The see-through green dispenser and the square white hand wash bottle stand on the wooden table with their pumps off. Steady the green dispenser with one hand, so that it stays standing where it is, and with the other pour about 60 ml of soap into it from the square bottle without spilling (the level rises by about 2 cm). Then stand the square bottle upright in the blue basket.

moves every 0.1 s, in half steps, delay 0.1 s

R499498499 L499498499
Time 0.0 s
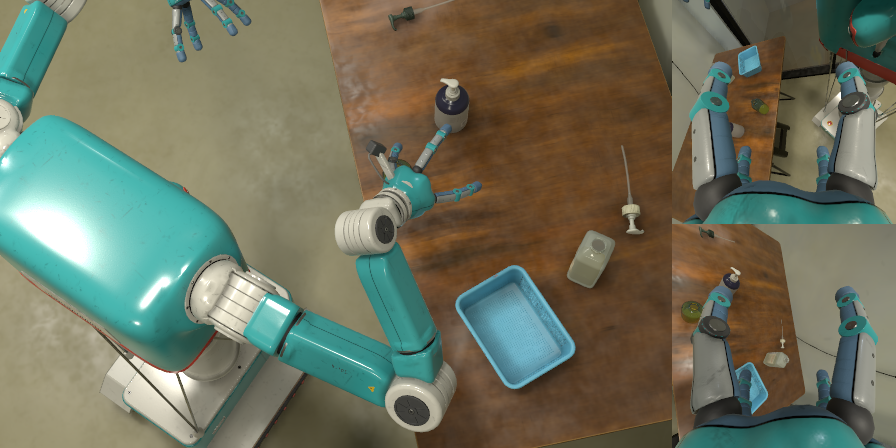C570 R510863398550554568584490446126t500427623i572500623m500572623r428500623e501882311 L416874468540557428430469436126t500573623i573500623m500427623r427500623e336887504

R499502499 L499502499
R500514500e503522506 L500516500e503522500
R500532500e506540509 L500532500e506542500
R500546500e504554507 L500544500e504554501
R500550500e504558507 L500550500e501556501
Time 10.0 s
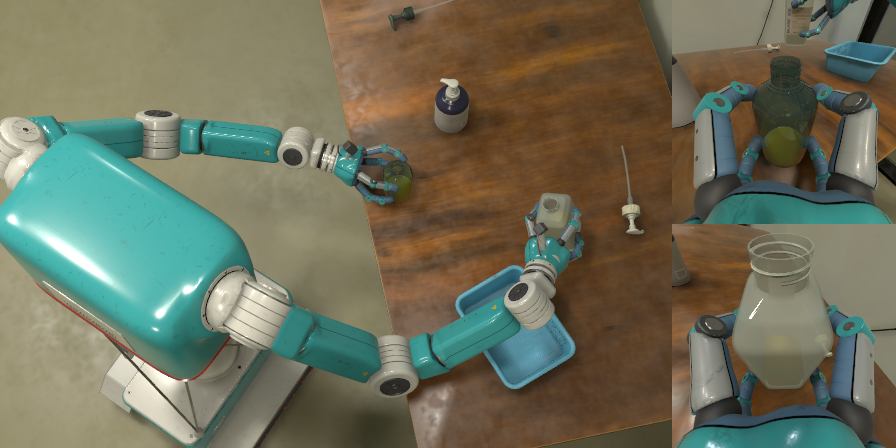C570 R569949404536538586578539450083t500451623i546500623m500547623r452500623e488958337 L493968436594517471491430429080t500547623i545500623m500454623r453500623e370953460

R444492549491478473500e486514505
R444492546492478472500e489512503
R444492546491478473500e490510504
R444490549491478473500e493508507
R444490549491476473500e496506507 Li479501497r521501497
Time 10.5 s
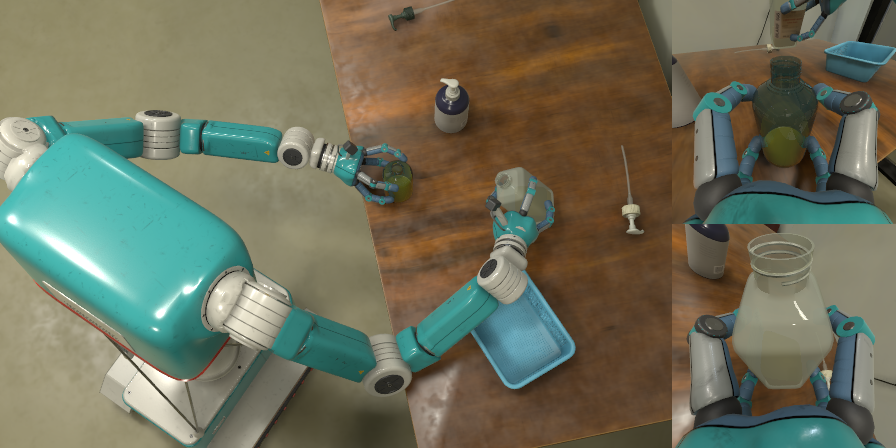C570 R553948418527538589593512466083t500451623i546500623m500547623r452500623e484962338 L493968436594517471491430429080t500547623i545500623m500454623r453500623e370953460

R444492546489478472500e496506507 Li479501497r521501497
R444492546491478470500 Li479501496r521501497
R444492546492478472500 Li479501496r521501497
R446494542492480472500 Li479501496r521501497
R446496536492484469500i479499497m501479497r521499498 Li479501496r521502497
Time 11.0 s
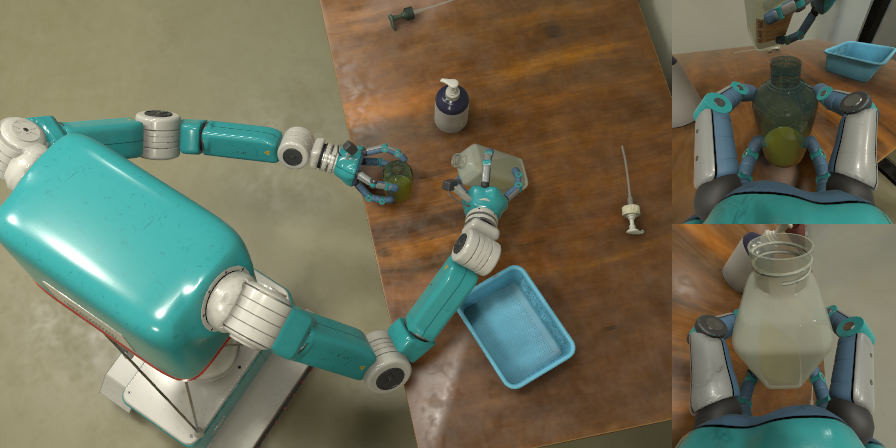C570 R537946431519539590598484486083t500451623i546500623m500547623r452500623e484963340 L493968436594517471491430429080t500547623i545500623m500454623r453500623e370953460

R447500526495488466500i479499497m501479497r521499498e483514500 Li479502496r521502497
R450504520498490466500i479499497m501479497r521499498e476518498 Li479502496r521502497
R457506513499492470500i479499497m501479497r522498497e476516493 Li479502496r521502497
R466506508499494473500i479499497m501479497r522498497 Li479502496r521502497
R475504502500498477500i479499497m501480497r522498497 Li479502496r521502497
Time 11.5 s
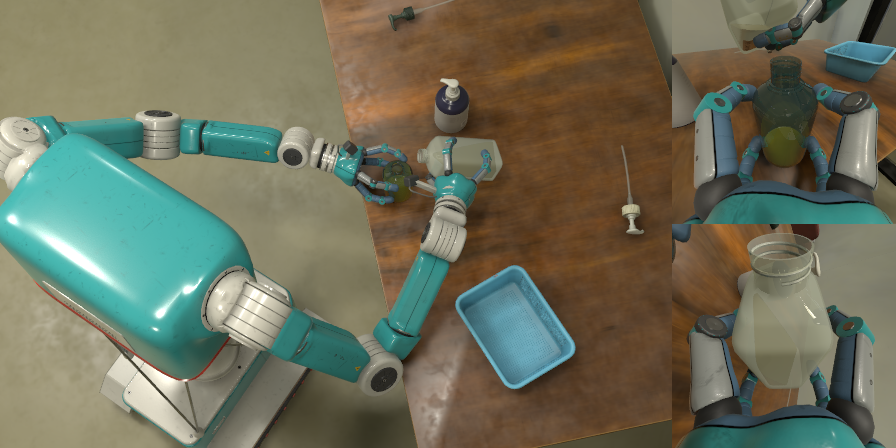C570 R524948437522537591589455497082t500451623i545500623m500547623r452500623e479966339 L493968436594517471491430429080t500547623i545500623m500454623r453500623e370953460

R480502500502500484500i479498496m501480497r521498497 Li479502496r521502497
R484502498502500487500i479498496m501479497r521498497 Li479502496r521502497
R489502497500500489500i479498496m501479497r522498497 Li479502496r521502497
R490500498500500492500i479498497m501480497r522498497 Li479502496r521502497
R493500498500500494500i479498497m501480497r522498497 Li479502496r521502497
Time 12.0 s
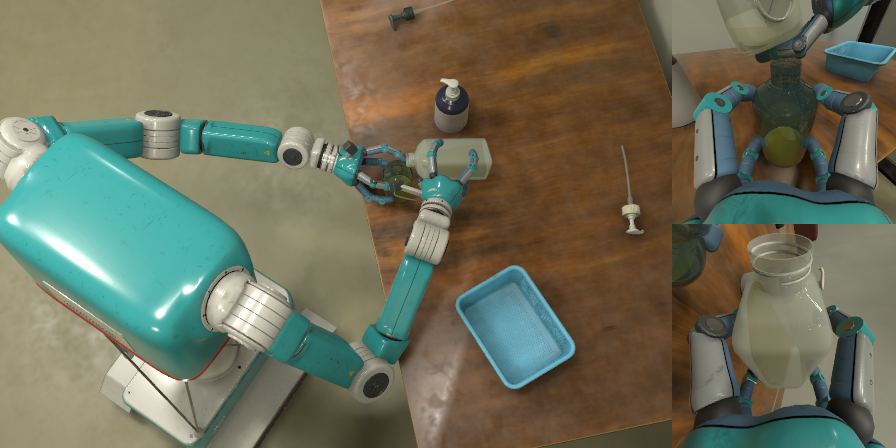C570 R520949437526533591582443497082t500451623i545500623m500547623r452500623e475969337 L493968436594517471491430429080t500547623i545500623m500454623r453500623e370953460

Ri479498496m501479497r521498497 Li479502496r521502497
Ri479498496m501479497r521498497 Li479502496r521502497
R499496499501500499500i479498496m501480497r522498497 Li479502496r521502497
Ri479498497m501480497r522498497 Li479502496r521502497
Ri479498497m501480497r522498497 Li479502496r521502496
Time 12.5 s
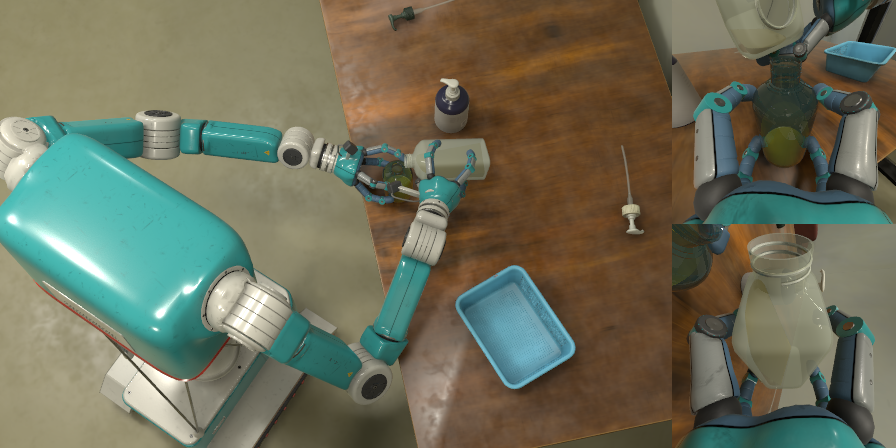C570 R519949437527532591581441497082t500451623i545500623m500547623r452500623e474969336 L493968436594517471491430429080t500547623i545500623m500454623r453500623e370953460

Ri479498496m501479497r521498497 Li479502496r521503496
R497496500500500497500i479498496m501479497r521498497 Li479503496r521503497
R496496501500500494500i479498496m502480497r522497497 Li479503496r521503497
R494496500502500490500i479498497m502480497r522497497 Li479503496r521503497
R492496500503500486500i479497497m502480497r522497497 Li479503496m501519497r521503497
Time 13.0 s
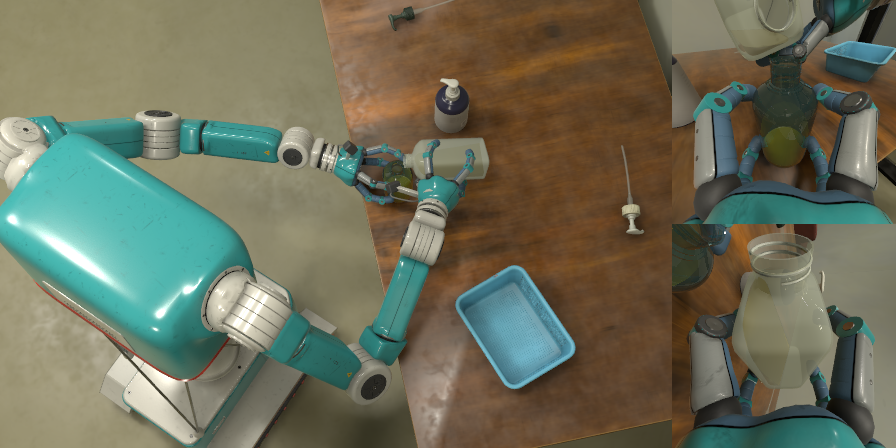C570 R519949438528531591579439497082t500451623i545500623m500547623r452500623e473970336 L493968436594517471491430429080t500547623i545500623m500454623r453500623e370953460

R489494500502500484500i479497496m502479497r521497497 Li479503496m501519497r521503497
R492496500502500484500i479497496m502479497r521497497 Li479503496m501519497r521503497
R494496500503500489500i479497496m502480497r521497497 Li479503496m501519497r521503497
R494496500502500493500t500516498i477500496m500476496r525500496 Li479503496m501519497r521503497
Li479503496m501519497r521503497
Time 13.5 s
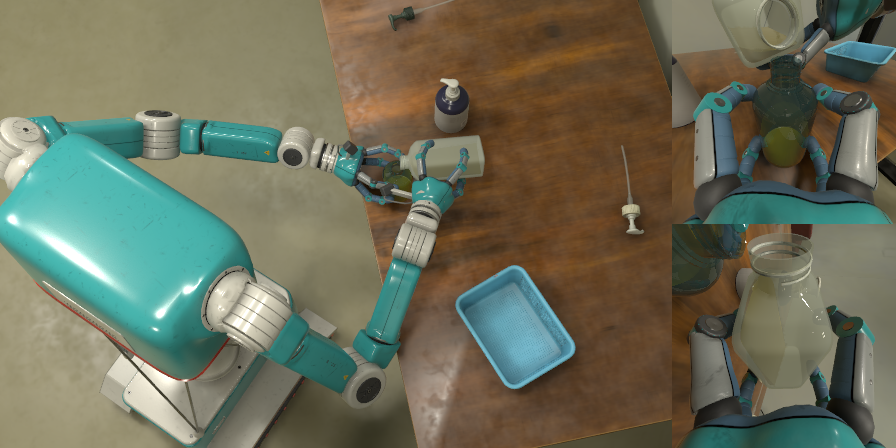C570 R517949438532525591571429495082t500451623i545500623m500547623r452500623e470971334 L493968436594517471491430429080t500547623i545500623m500454623r453500623e370953460

Li479503496m501519497r521503497
Li479503496m501519497r521503497
Li479503496m501519497r521503497
Li479503496m501519497r521503497
Li479503496m501519497r521503497
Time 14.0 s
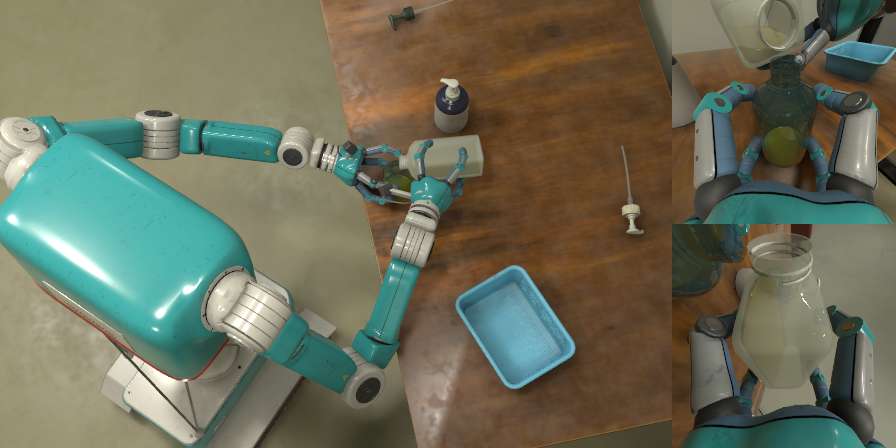C570 R517949438532525591570429495082t500451623i545500623m500547623r452500623e470971334 L493968436594517471491430429080t500547623i545500623m500454623r453500623e370953460

Li479503496m501519497r521503497
Li479503496m501519497r521503497
Li479503496m501519497r521503497
R499496499500500497500 Li479503496m501519497r521503497
R497496497502502493500 Li479503496m501519497r521503497
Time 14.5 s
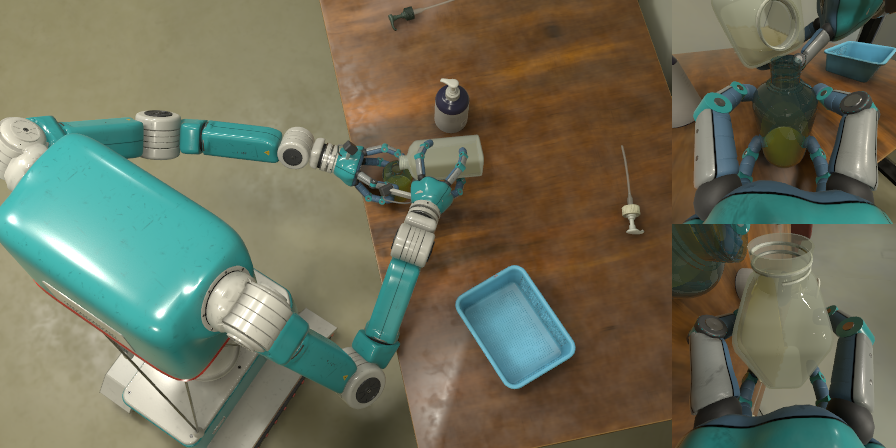C570 R517949438532525591570429495082t500451623i545500623m500547623r452500623e470971334 L493968436594517471491430429080t500547623i545500623m500454623r453500623e370953460

R497494497503502489500 Li479503496m501519497r521503497
R497490497502500484500 Li479503496m501519497r521504497
R497486497502500484500e493504498 Li479504496m501519497r521504497
R496486499500500486500 Li479504496m501519497r521504497
R497488500500500489500 Li479504496m501519497r521504497
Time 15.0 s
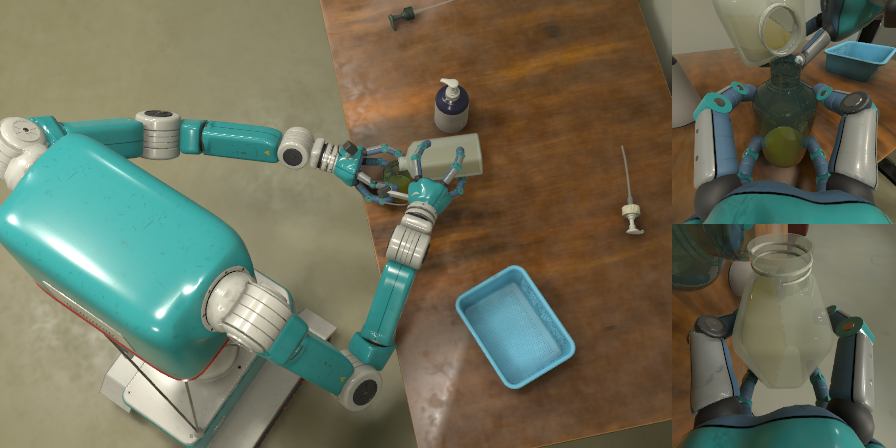C570 R516947437535520591561421493082t500451623i545500623m500547623r452500623e468972333 L493968436594517471491430429080t500547623i545500623m500454623r453500623e370953460

R499490499502500493500 Li479504496m501519497r521504497
R499494499501500496500 Li479504496m501519497r521504497
Li479504496m501519497r521504497
Li479504496m501519497r521504497
R499496499 Li479504496m501519497r521504497
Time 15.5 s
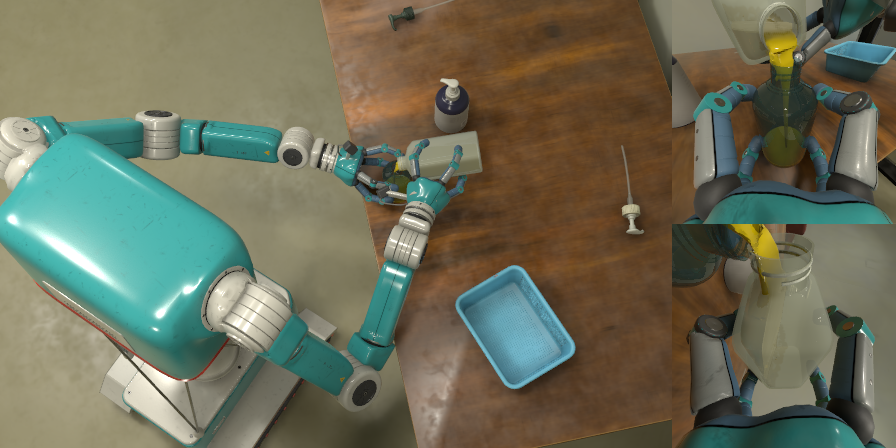C570 R516946437536517592557418493082t500451623i545500623m500547623r452500623e468972333 L493968436594517471491430429080t500547623i545500623m500454623r453500623e370953460

R499494499501500499500 Li479504496m501519497r521504497
Li479504496m501519497r521504497
Li479504496m501519497r521504497
R500496500499500499500 Li479504496m501519497r521504497
Li479504496m501519497r521504497
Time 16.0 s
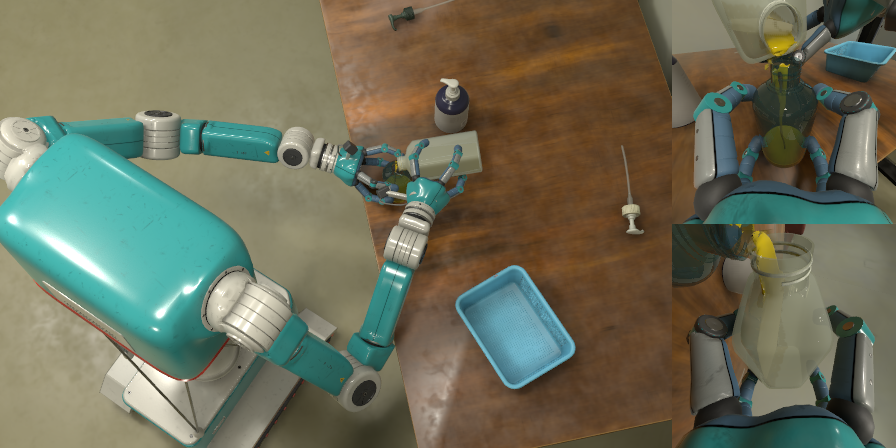C570 R516945437536517592556418493082t500451623i545500623m500547623r452500623e468972333 L493968436594517471491430429080t500547623i545500623m500454623r453500623e370953460

Li479504496m501518497r521504497
R499496499501500499500 Li479504496m501518497r521504497
Li479504496m501518497r521504497
R499496499 Li479504496m501518497r520504497
R499496499500500497500 Li479504496m501518497r520504497
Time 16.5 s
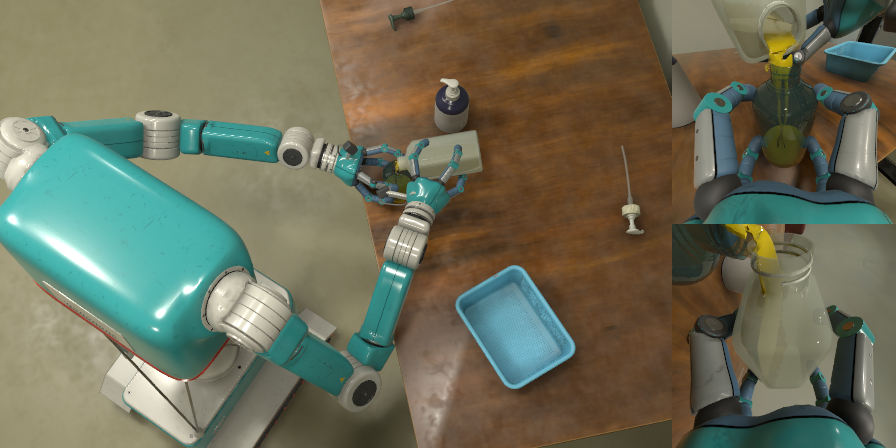C570 R516945437537516592555417493082t500451623i545500623m500547623r452500623e468972333 L493968436594517471491430429080t500547623i545500623m500454623r453500623e370953460

Li479504496m501518497r520504497
R499496499 Lt500487498i479504496m501518497r521504497
Li479504496m501518497r520504497
Li479504496m501518497r520504497
R500494500 Li479504496m501518497r520504497
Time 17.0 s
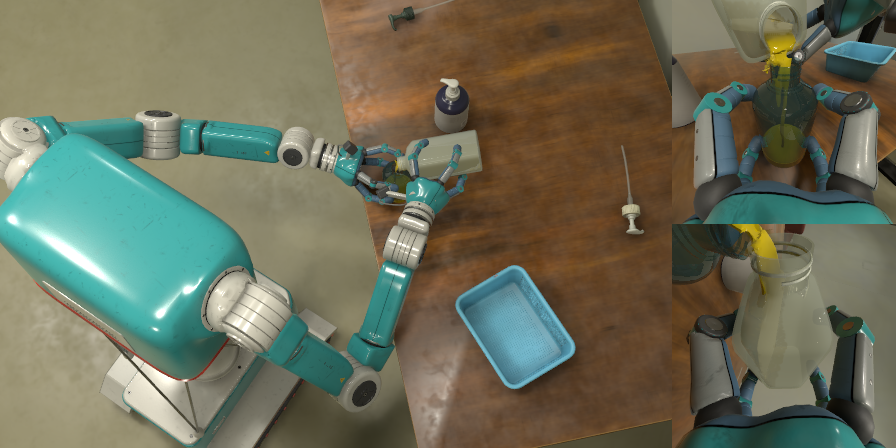C570 R516945437537516592554416493082t500451623i545500623m500547623r452500623e468972333 L493968436594517471491430429080t500547623i545500623m500454623r453500623e370953460

R500494500500500497500 Li479504496m501518497r520504497
R499496499 Li478504496m501518497r520504497
Li478504496m501518497r520504497
Li478504496m501518497r520504497
Li479504496m501518498r520504497
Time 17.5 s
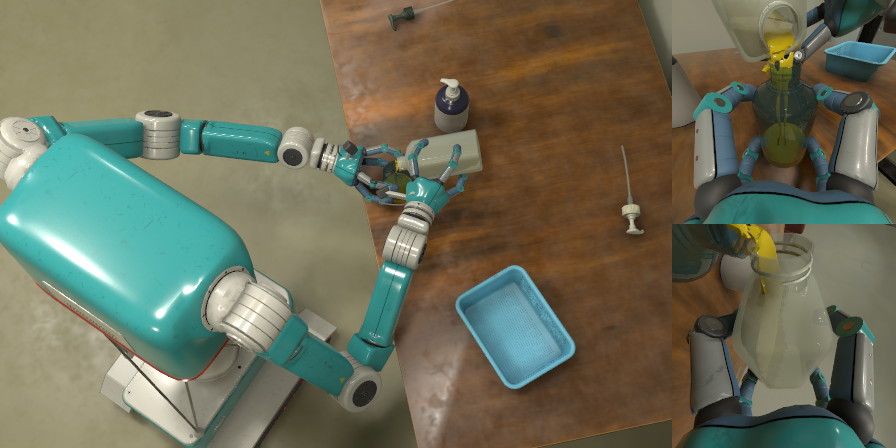C570 R516945437537516592553415493082t500451623i545500623m500547623r452500623e468972333 L493968436594517471491430429080t500547623i545500623m500454623r453500623e370953460

Li478504496m501518498r520504497
Li478504496m501518498r520504497
Li478504496m501518497r520504497
Li478504496m501518497r520504497
Li478504496m502518497r520504497
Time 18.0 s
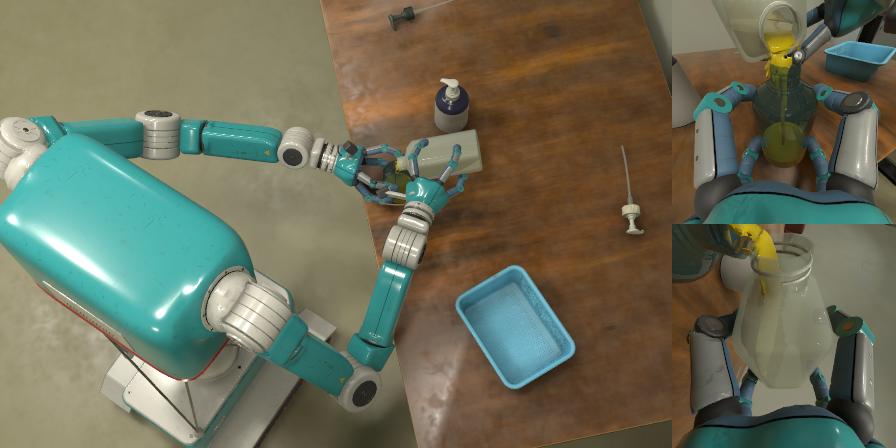C570 R516945437537516592553416493082t500451623i545500623m500547623r452500623e468972333 L493968436594517471491430429080t500547623i545500623m500454623r453500623e370953459

Li478504496m502518498r520504497
Li478504496m502518498r520504497
R499496499 Li478504496m502518498r520504497
Li478504496m502518497r520504497
Li478504496m502518497r520505497
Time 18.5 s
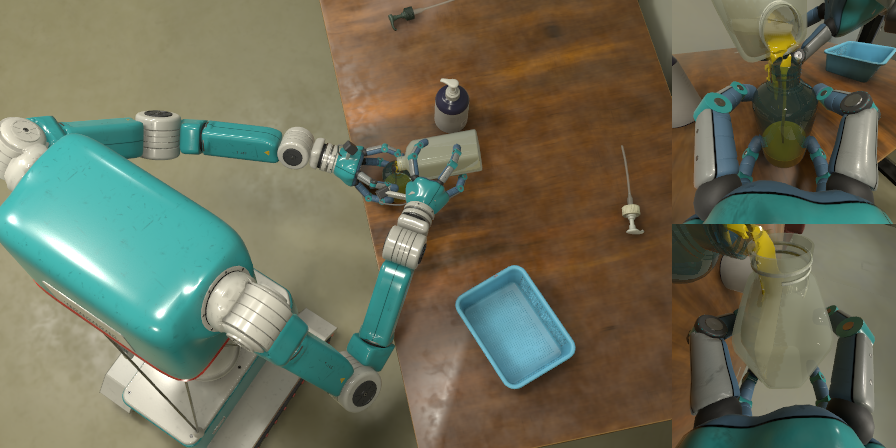C570 R516944437537516592553416493082t500451623i545500623m500547623r452500623e468972333 L493968436594517471491430429080t500547623i545500623m500454623r453500623e370953459

R499496499 Li478504496m502518497r520505497
Lt500484498i475500495m500524496r525500496
hold
hold
hold
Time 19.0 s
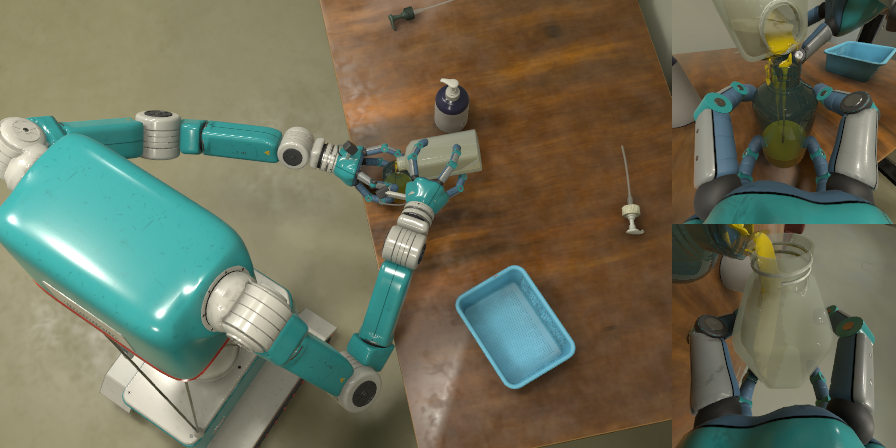C570 R516944437537516592553416493082t500451623i545500623m500547623r452500623e468972333 L493968436594517471491430429079t500547623i545500623m500454623r453500623e370953459

hold
hold
hold
hold
hold
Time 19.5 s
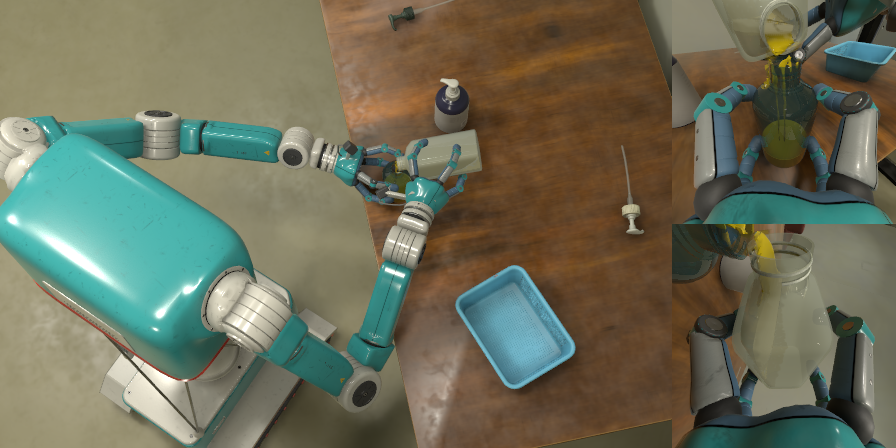C570 R516944437537516592553416493082t500451623i545500623m500547623r452500623e468972333 L493968436594517471491430429079t500547623i545500623m500454623r453500623e370953459

hold
hold
hold
hold
hold
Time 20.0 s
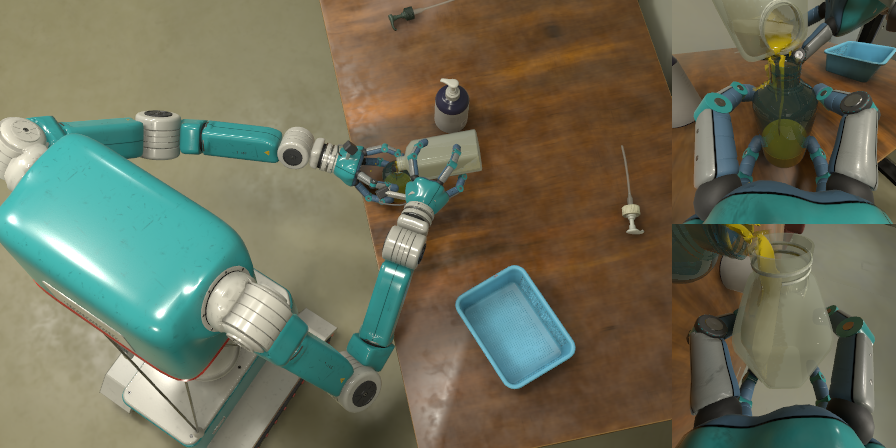C570 R516944437537516592553416493082t500451623i545500623m500547623r452500623e468972333 L493968436594517471491430429079t500547623i545500623m500454623r453500623e370953459

hold
hold
hold
hold
hold
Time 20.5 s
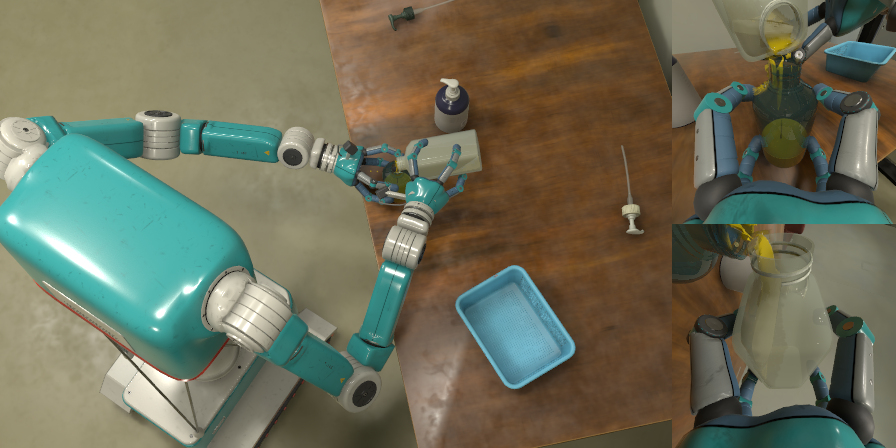C570 R516944437537516592553416493082t500451623i545500623m500547623r452500623e468972333 L493968436594517471491430429079t500547623i545500623m500454623r453500623e370953459

R500500500500500503500
R500504500500500506500
R500506500500500511500
R500506500500500514500
R499504499500500514500
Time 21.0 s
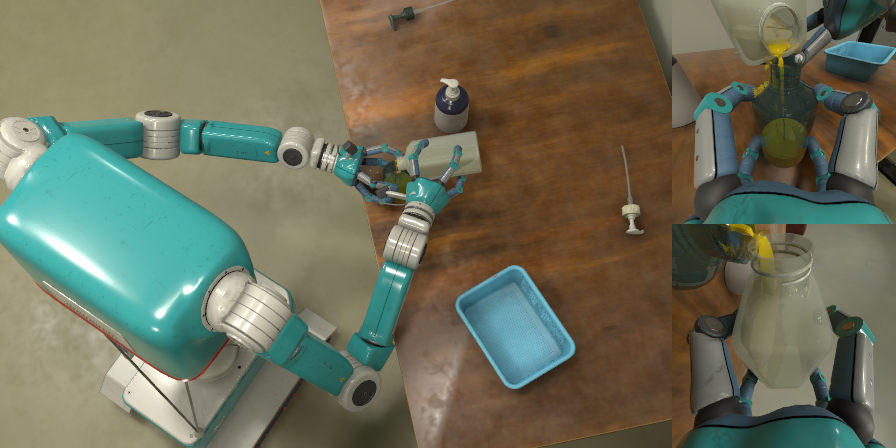C570 R516946437536518592558419493082t500451623i545500623m500547623r452500623e468972333 L493968436594517471491430429079t500547623i545500623m500454623r453500623e370953459

R499502499498500516500
R499502499497500517500
R499504499498500518500
R499500499498500521500
R500496500498500521500
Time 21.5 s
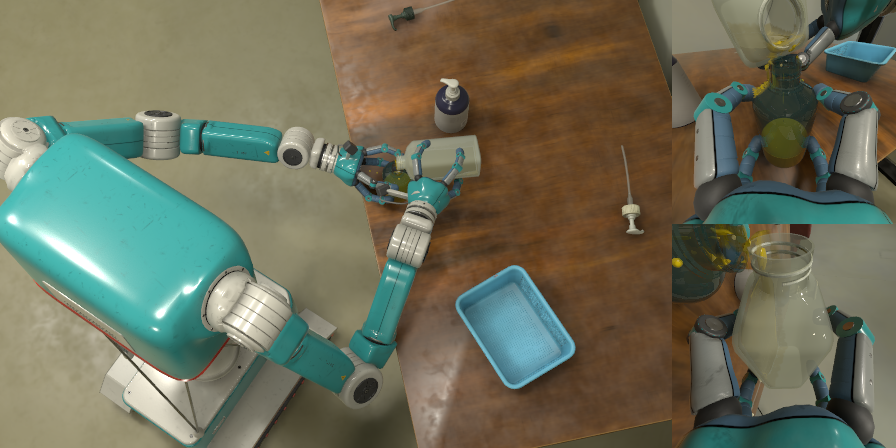C570 R515948437532525591571429494082t500451623i545500623m500547623r452500623e469972334 L493968436594517471491430429079t500547623i545500623m500454623r453500623e370953459

R507492499498500524500
R516490499498500527500e521492519
R523488498498500532500e525488520
R526486495498500535500e531482517
R526488486497500537500e532480510
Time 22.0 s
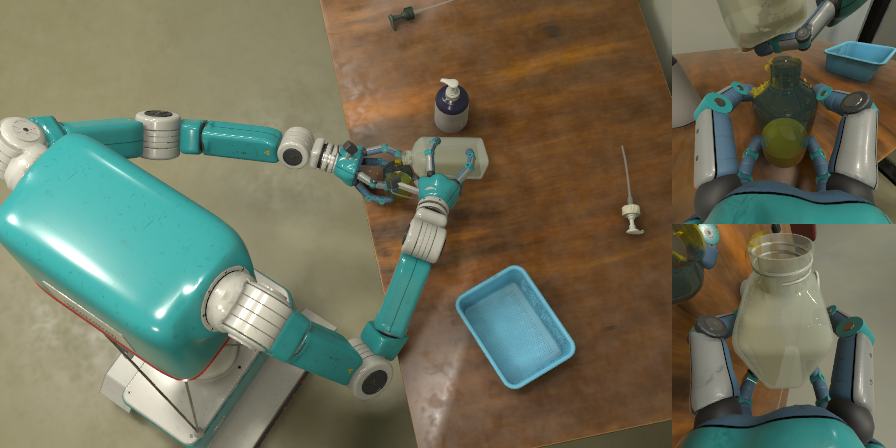C570 R519947437524535591587451496082t500451623i545500623m500547623r452500623e474970339 L493968436594517471491430429079t500547623i545500623m500454623r453500623e370953459

R527488479497502537500
R530486471498502535500
R530488459498504535500
R531488440499504537500
R530488421501506535500e508488468
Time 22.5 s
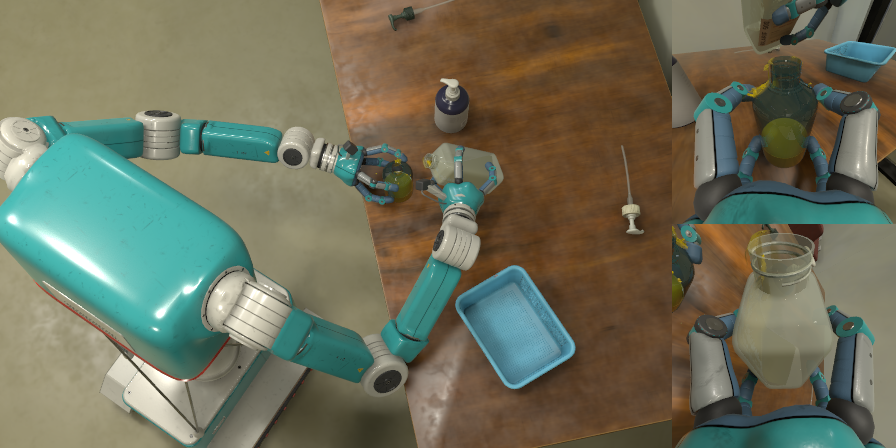C570 R527945429512543589599484495082t500451623i545500623m500547623r452500623e482964339 L493968436594517471491430429079t500547623i545500623m500454623r453500623e370953459

R533488407499506534500e502488462
R534490400499506534500
R533490399502506534500
R531490397501508533500
R531490397499508534500
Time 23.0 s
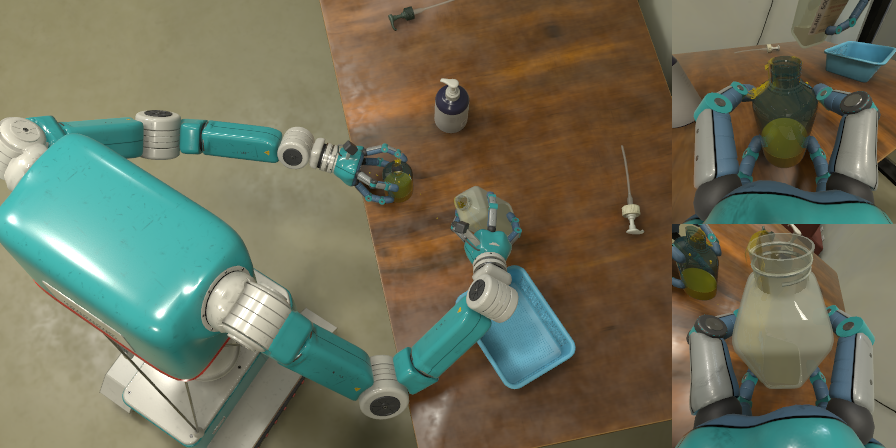C570 R536943403502545589598517489082t500451623i545500623m500547623r452500623e483959327 L493968436594517471491430429079t500546623i545500623m500454623r453500623e370953460

R533490396499506534500e509474463
R534490397499506534500
R533490399499508534500
R530490404501506533500
R528490414501506530500e512452458
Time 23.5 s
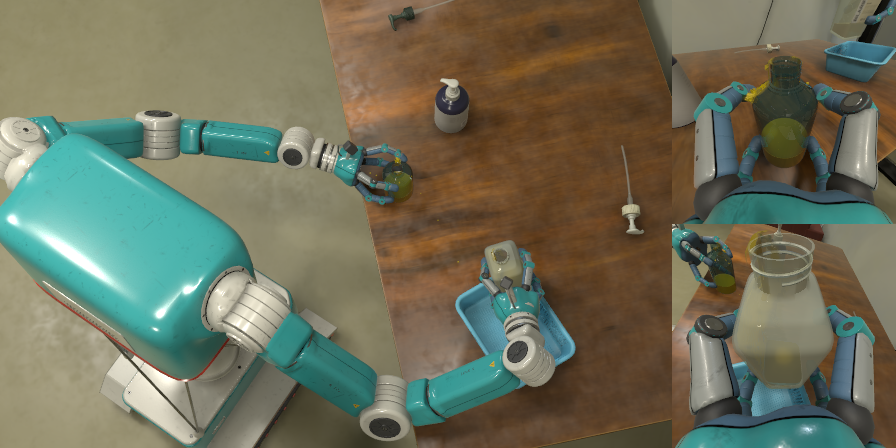C570 R545941375493544589586548483082t500451623i545500623m500547623r452500623e486951316 L493968436594517471491430429079t500546623i545500623m500454623r453500623e370953460

R524492433500506523500e509456461
R516494448500504517500e506462469
R511494462500502511500e505470479
R509494472500502508500e503476483
R504496485
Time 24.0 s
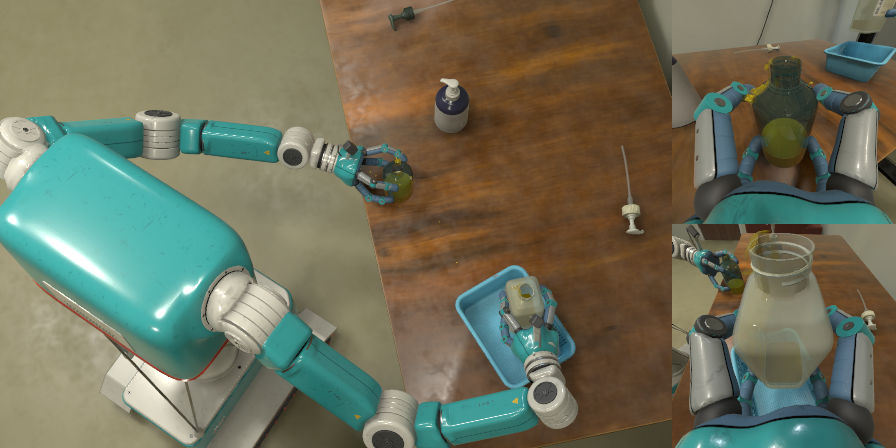C570 R550939359488542590575563480082t500451623i545500623m500547623r452500623e488940307 L493968436594517471491430429079t500546623i545500623m500454623r453500623e370953460

hold
R499498501500500500500
hold
hold
R499496499
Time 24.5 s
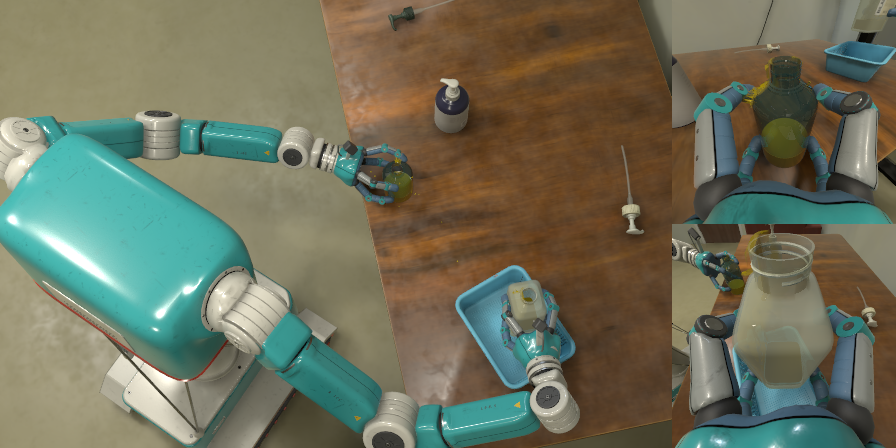C570 R551940358488542590574564480082t500451623i545500623m500547623r452500623e489939306 L493968436594517471491430429079t500546623i545500623m500454623r453500623e370953460

hold
hold
hold
hold
hold
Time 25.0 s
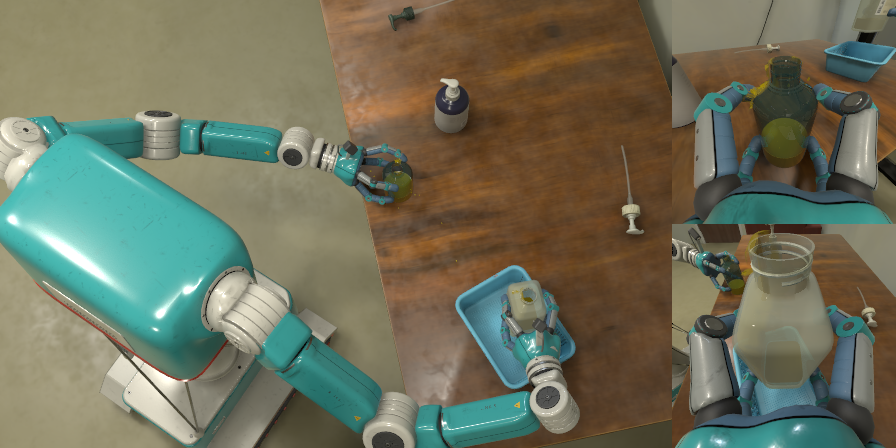C570 R550939358488542590574564480082t500451623i545500623m500547623r452500623e489939306 L493968436594517471491430429079t500546623i545500623m500454623r453500623e370953460

hold
hold
hold
hold
hold
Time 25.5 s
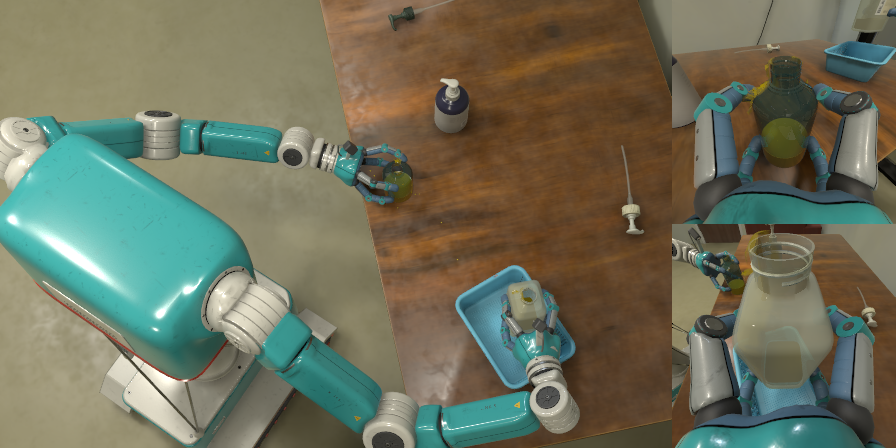C570 R550939358488542590574564480082t500451623i545500623m500547623r452500623e489939306 L493968436594517471491430429079t500546623i545500623m500454623r453500623e370953460

hold
hold
hold
hold
hold
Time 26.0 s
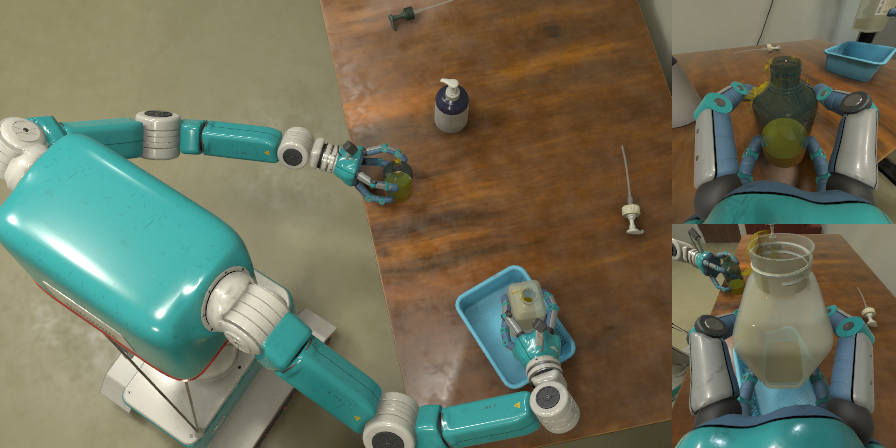C570 R550939358488542590574564480082t500451623i545500623m500547623r452500623e489939306 L493968436594517471491430429079t500546623i545500623m500454623r453500623e370953460

hold
hold
hold
hold
hold
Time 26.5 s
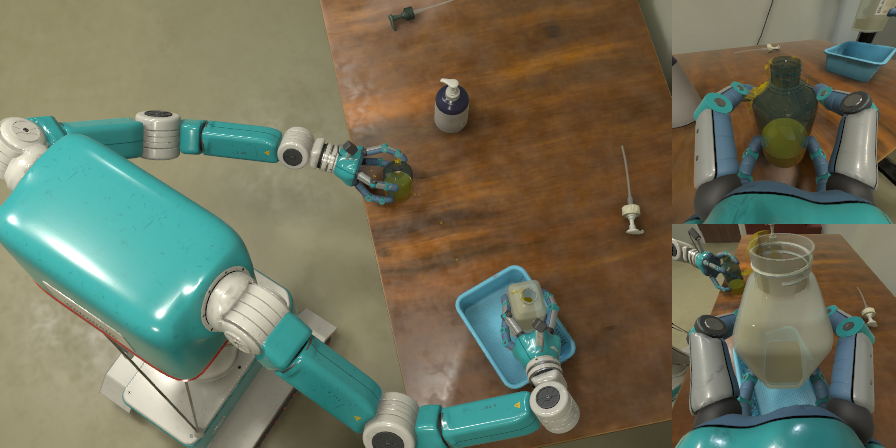C570 R550939358488542590574564480082t500451623i545500623m500547623r452500623e489939306 L493968436594517471491430429079t500546623i545500623m500454623r453500623e370953460

hold
hold
hold
hold
R501504499 Li476500495m500523496
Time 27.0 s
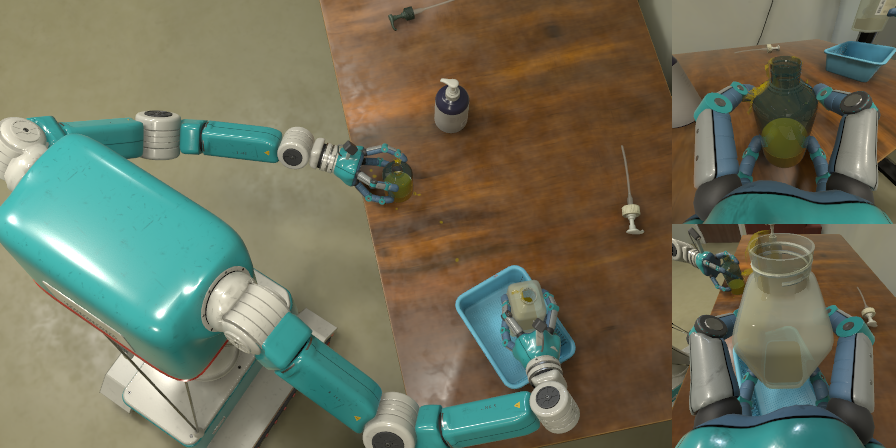C570 R550939358488542590574564480082t500451623i545500623m500547623r452500623e489939306 L493968436594517471491430429079t500546623i545500623m500454623r453500623e370953460

R503514500 Lt500491500i484500499m500515499r517500499
R503530500 Lt500505501i502500501m500498501r499500501
R503546500 Lt500514500i517500500m500484500r486500500
R501560499 Lt500516499i519500499m500482499r483500499
R501566499499500501500 Lt500513499i517500498m500483498r484500499
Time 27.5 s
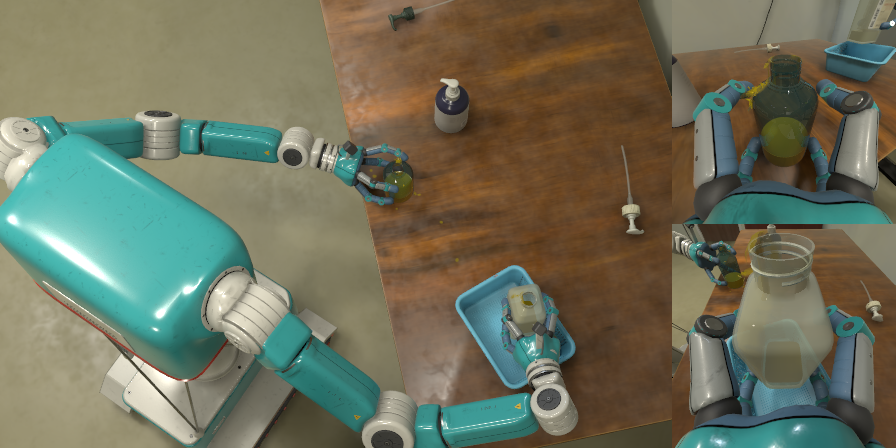C570 R551948358488542590574564480082t500451623i545500623m500547623r452500623e488941307 L493968436594518471491430429096t500555624i553500624m500446624r446500624e370953460

R500560500 Lt500506500i508500499m500493499r493500499
R500550500500500500500 Li502500500
R499534499 L500496500r501500500
R499520499 Lt500499500
R499512499
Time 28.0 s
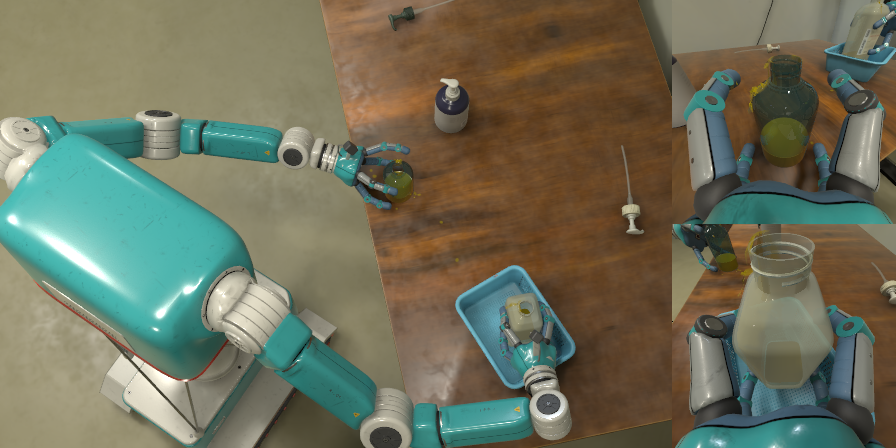C570 R551962358488542590574564480082t500451623i545500623m500547623r452500623e486946309 L493968436594517471491430429116t500564623i564500623m500436623r436500623e370953460

R500510500
hold
hold
R499496499
hold
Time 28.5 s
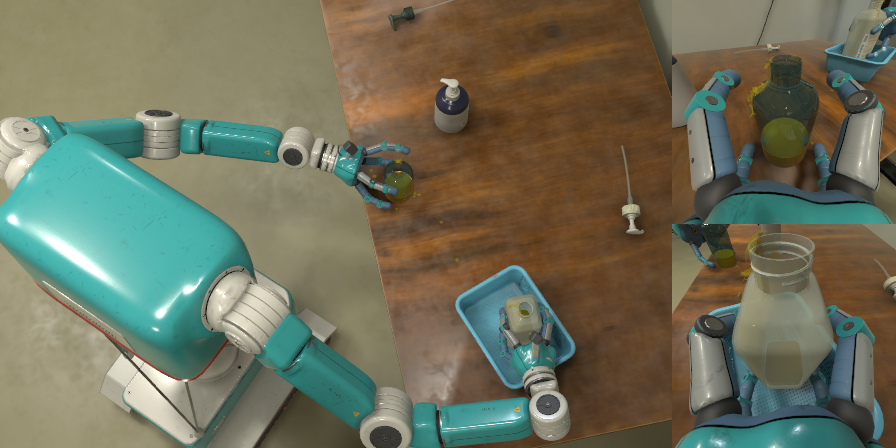C570 R551965358488542590574564480082t500451623i545500623m500547623r452500623e486946310 L493968436594517471491430429114t500563623i564500623m500436623r436500623e370953460

hold
hold
R499498499
R499500499
R501502499
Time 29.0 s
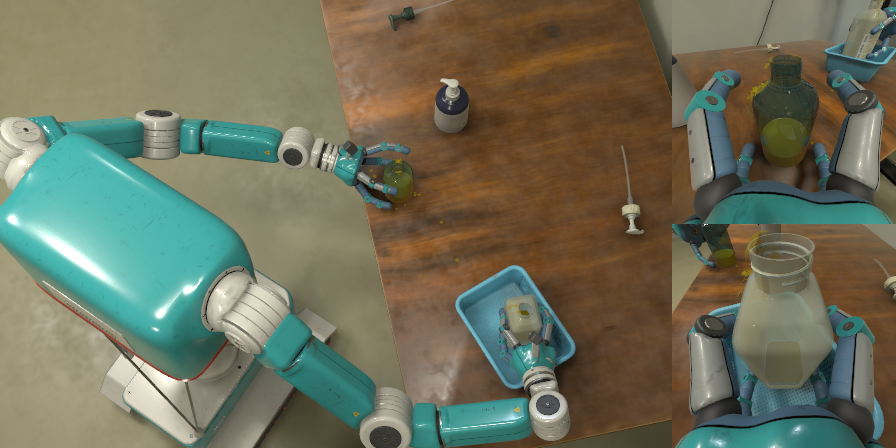C570 R551965358488542590574564480082t500451623i545500623m500547623r452500623e486946310 L493968436594517471491430429114t500563623i564500623m500436623r436500623e370953460

R499496499
R499496499
hold
hold
hold
